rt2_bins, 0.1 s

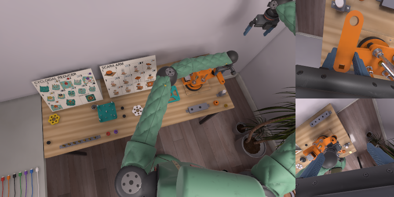R 945 -407 517, 0 0 -100, 5 -100 0, 110. L 852 -311 184, 0 -1 -100, -34 94 -1, 40. Base. Camera 170 178 1329, 35 3 -94, 8 -100 0

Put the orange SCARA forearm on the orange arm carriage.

0 128 128 128 128 128 128 0 128 128 126 128 128 128 184 128 128 128
